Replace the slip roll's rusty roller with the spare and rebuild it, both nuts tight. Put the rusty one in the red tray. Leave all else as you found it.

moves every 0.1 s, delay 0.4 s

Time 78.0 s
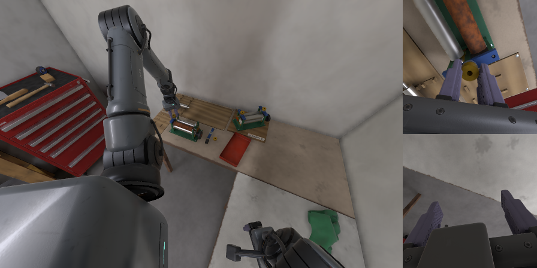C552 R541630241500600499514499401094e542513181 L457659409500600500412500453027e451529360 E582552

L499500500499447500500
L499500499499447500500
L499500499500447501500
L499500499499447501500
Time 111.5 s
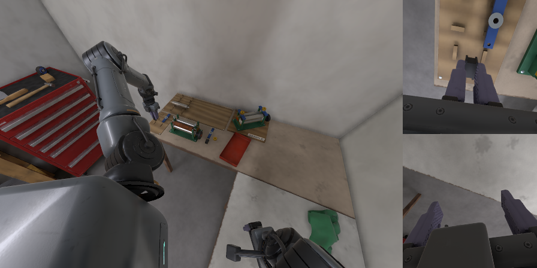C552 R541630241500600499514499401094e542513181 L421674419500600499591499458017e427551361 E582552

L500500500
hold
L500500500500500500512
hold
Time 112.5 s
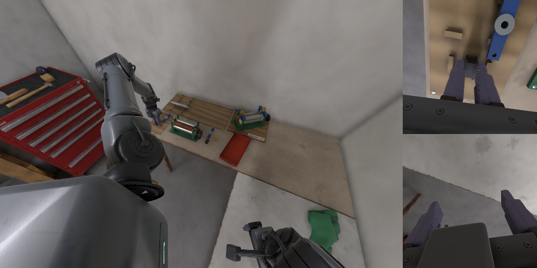C552 R541630241500600499514499401094e542513181 L421684419500600500591500458027e429559363 E582552

L500481500500498500500
L500472501500492500500e489482491
L500467500500486500500
L501466500500483500500
L502467499500482500500
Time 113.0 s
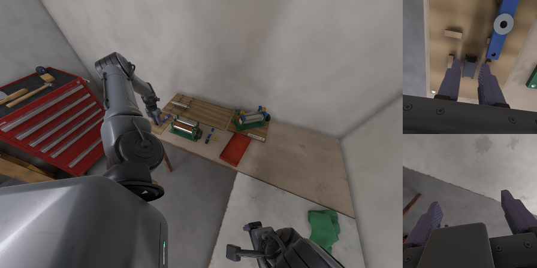C552 R541630241500600499514499401094e542513181 L421682419500600500591500458029e429557363 E582552

L506470497500482499500
L509473496500481499500
L513478494500481500500
L517482492501482499503
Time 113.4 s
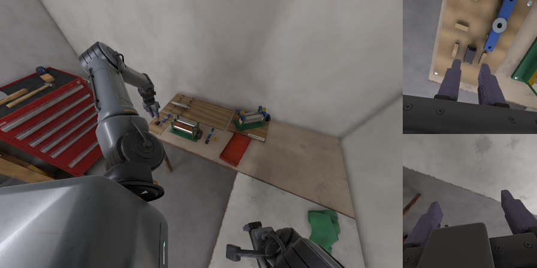C552 R541630241500600499514499401094e543514181 L421669419500600500597500475029e424549358 E582552

L522487490501482499500
L526492488501482499500
L532497486502482498500
L534499484502482498500e489505494
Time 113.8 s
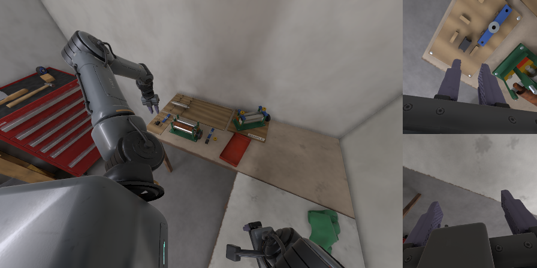C552 R541630241500600499514499401094e542514181 L425657417500600501600500504029e420541354 E582552

L535500484502482498500
L536501484502482498503
L536501484502482497500
L536501484501481497500
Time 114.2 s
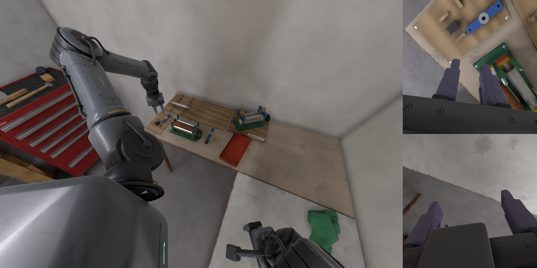C552 R541630241500600499514499401094e542514181 L437653412502600504595497531032e416539350 E582552

L535501484501481497500
L536501485502482497503
L532505486501482497500
L527510488500482497500
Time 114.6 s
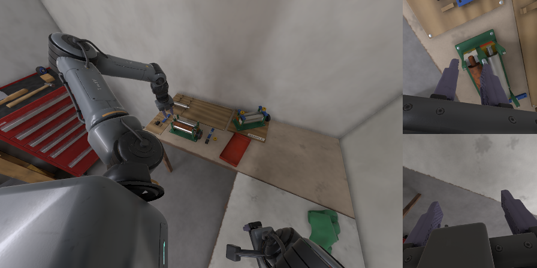C552 R541630241500600499514499401094e542514181 L452653405503600508583492555035e413542348 E582552

L517520492500482497500
L508528496500483497500e505518509
L503528500500488498500
L501525502500494499500
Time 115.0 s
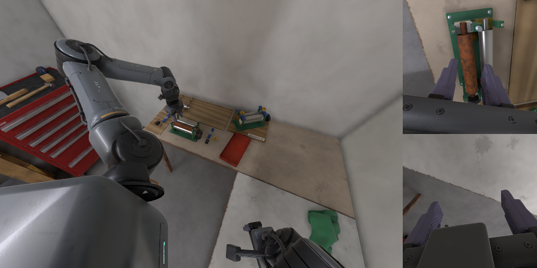C552 R541630241500600499514499401094e542513181 L468654398505599512564488576038e414546351 E582552

L501521502
L500517502
L500509501500500500500
hold
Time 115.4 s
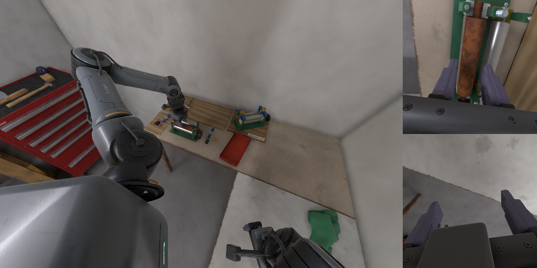C552 R541630241500600499514499401094e542513181 L473664396506599513543486589038e417552355 E582552

hold
L500500500500500500462
hold
hold
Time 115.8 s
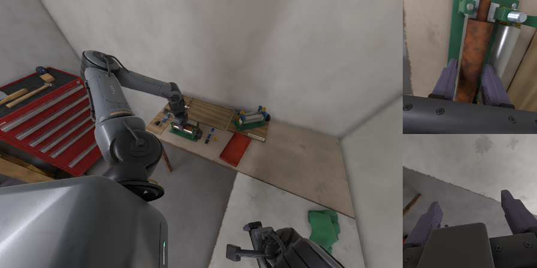C552 R541630241500600499514499401094e542513181 L473671397506599513541486590038e420555357 E582552

hold
hold
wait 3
L500496500
L500492500
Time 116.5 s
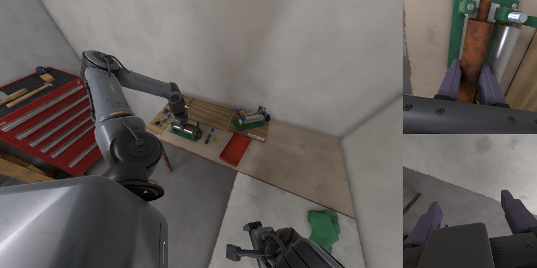C552 R541630241500600499514499401094e542513181 L473671397506599513541486590029e420555357 E582552

L501485501
L500480502
L500472501
L501467500e491491491
L507464499500503500500e494492493
L516466495499507500500e499494497
